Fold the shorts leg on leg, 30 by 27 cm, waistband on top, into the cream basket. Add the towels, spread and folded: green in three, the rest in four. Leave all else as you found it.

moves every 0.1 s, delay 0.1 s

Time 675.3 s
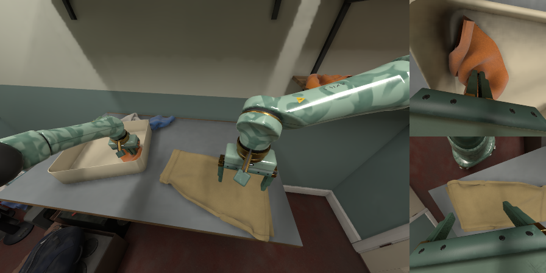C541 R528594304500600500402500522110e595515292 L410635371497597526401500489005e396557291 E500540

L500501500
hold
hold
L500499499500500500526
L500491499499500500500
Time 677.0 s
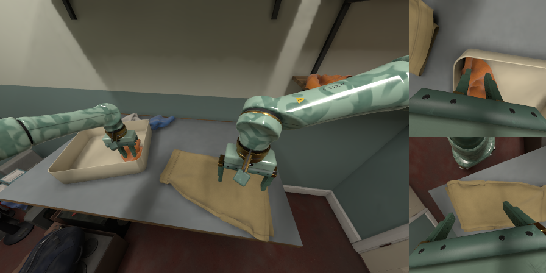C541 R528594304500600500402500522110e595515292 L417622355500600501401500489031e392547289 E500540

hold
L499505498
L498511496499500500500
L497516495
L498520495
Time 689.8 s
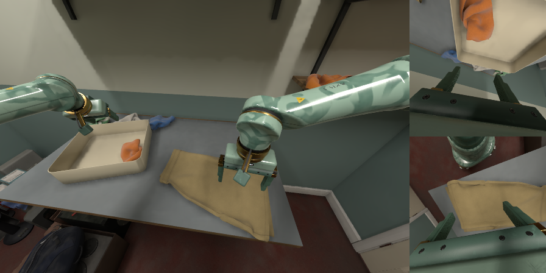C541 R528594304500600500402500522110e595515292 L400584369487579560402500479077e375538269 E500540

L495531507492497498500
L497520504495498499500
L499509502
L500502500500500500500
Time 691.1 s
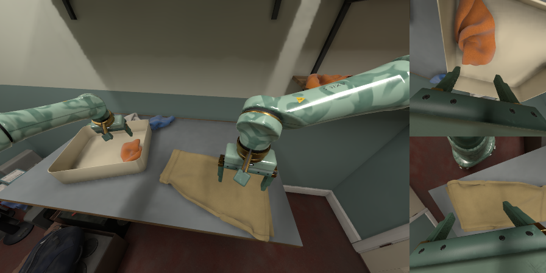C541 R528594304500600500402500522110e595515292 L403611375493593536402500479077e389546286 E500540

L503536500493502499500
L500537499
L500535499
L500527499500500500500
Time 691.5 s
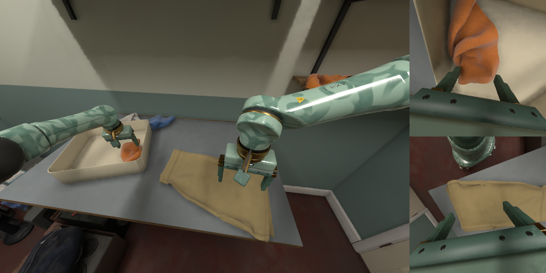C541 R528594304500600500402500522110e594515292 L404627376495597525402500482077e398555292 E500540

L500517500
L500509500
L499504499
hold
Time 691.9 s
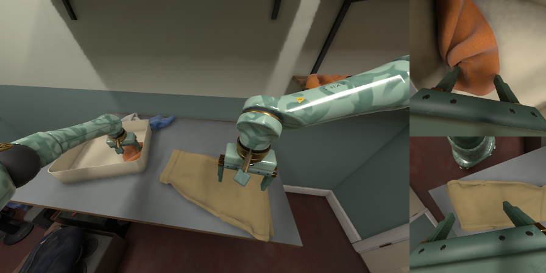C541 R528594304500600500402500522110e594515292 L404635376496597525402501482077e400560293 E500540

hold
hold
L499502499500500501490
L499502499500500501490
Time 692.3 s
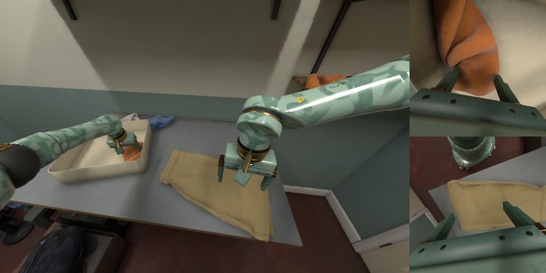C541 R528594304500600500402500522110e594515292 L404635376497597526402501482077e400560293 E500540

L499502499499500501490
L499501499499500501490
L499501499500500501490
L499501499500500501490e501497501
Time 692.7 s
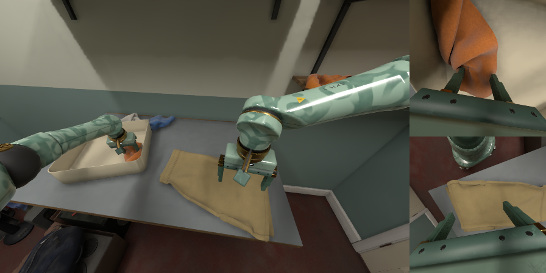C541 R528594304500600500402500522110e594515292 L404636376496597525402501482057e400560293 E500540

L499501499500500501490
L499501499500500501490
L499501499499500501490
L498501499499500501490
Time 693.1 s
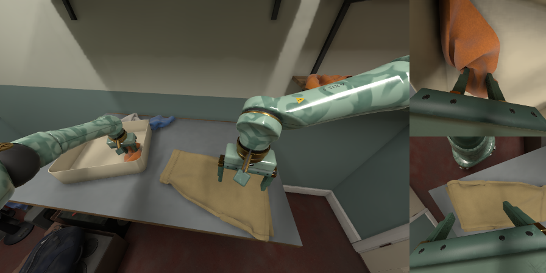C541 R528595304500600500402500522110e594515293 L405636376496596526402501482038e400560293 E500540

L499501499500500500490
L499501499500500500490
L499501499500500501490
L499501499500500501490
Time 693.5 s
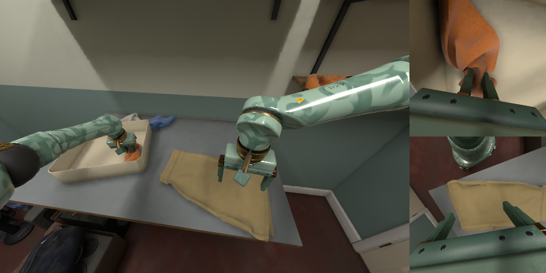C541 R528594304500600500402500522110e594515293 L404636376496597526402501482021e400560293 E500540

L499502500499500500491
L499502500499500500492
L499503499500500500493
L499503499500500500493
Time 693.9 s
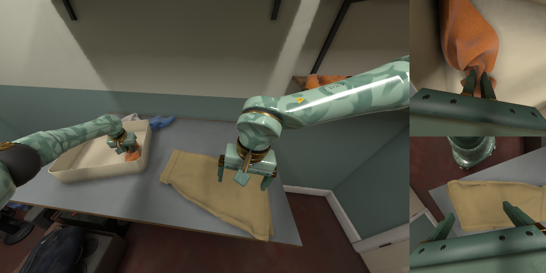C541 R528595304500600500402500522110e594515293 L404635376496597525402500482014e400560293 E500540

L499503499500500500493
hold
hold
hold
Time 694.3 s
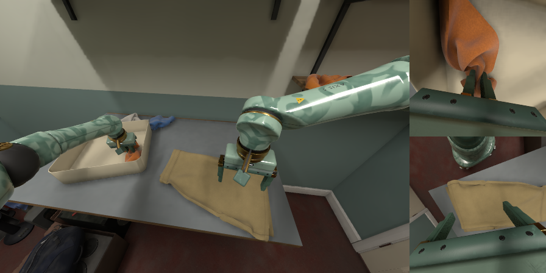C541 R528595304500600500402500522110e594515293 L404635376496596526402501482013e400560293 E500540

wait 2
L498492499
L498479498499500500500
L497466496
L498455495
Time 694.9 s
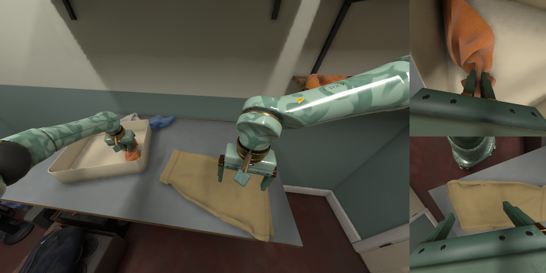C541 R528594304500600500402500522110e595515292 L404630375495597525402500482012e398557292 E500540

L498451493499500500500
L499452493e489473493
L499451493502501500500
L499449491504502500500
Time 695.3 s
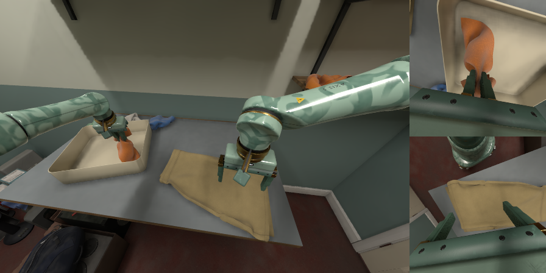C541 R528594304500600500402500522110e595515292 L403610373495597525402499482012e392547289 E500540

L499447489504502500500
L500447488504501501500
L501452486504501501500
L501457484504502500500
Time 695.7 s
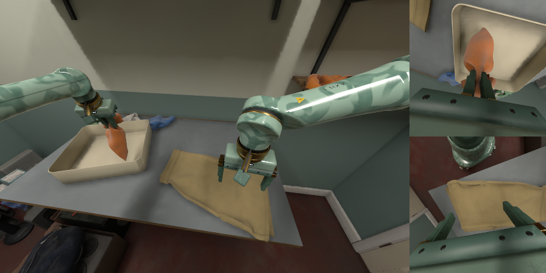C541 R528594304500600500402500522110e595515292 L403587368494594532401499484012e385537282 E500540

L502465480504502500500
L503472475504502500500
L504477468e483491473
L504479461502501500500
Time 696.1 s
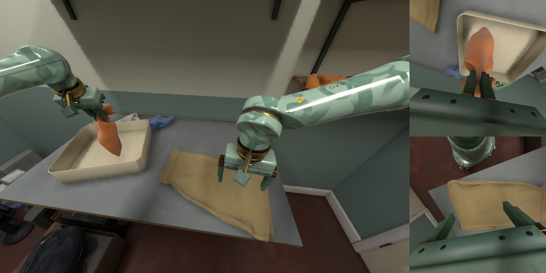C541 R528595304500600500402500522110e595515292 L404574359494592538401499486012e379532273 E500540

L506483453502502500500
L506488450501502500500
L505492459500502499500
L504496471500501499500
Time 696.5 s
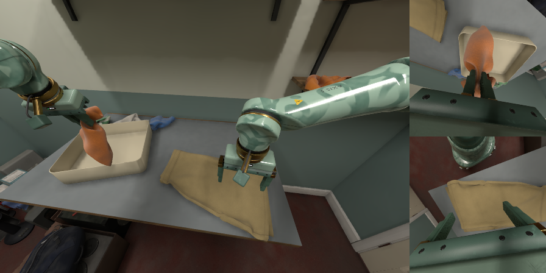C541 R528595305500600500402500522110e594515293 L406568340494591541401499488012e371532259 E500540

L502499485500501500500
hold
hold
hold
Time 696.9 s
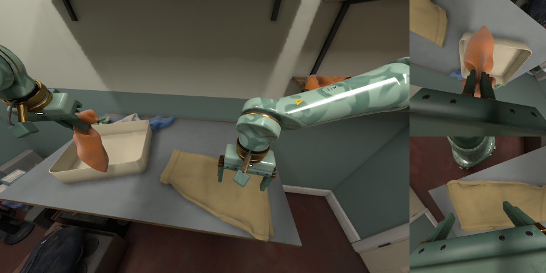C541 R528595304500600500402500522110e594515293 L406568335495591541401499489012e368534254 E500540

hold
hold
L500499499
hold
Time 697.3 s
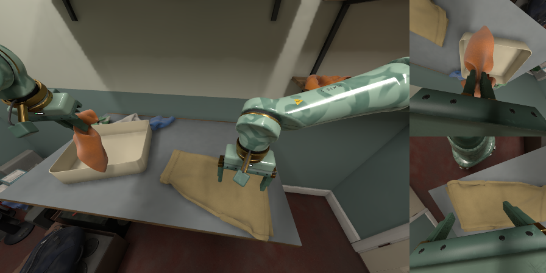C541 R528595304500600500402500522110e594515293 L406568335495591541401499489012e368534254 E500540

hold
hold
hold
hold
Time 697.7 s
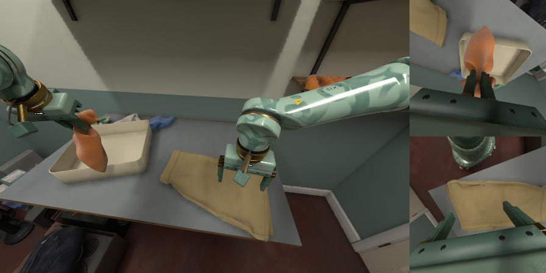C541 R528595304500600500402500522110e594515293 L406568335495591541401499489012e368534254 E500540

L511504494499501499500
L522510488
L530517483498500499500
L532521480496500499500
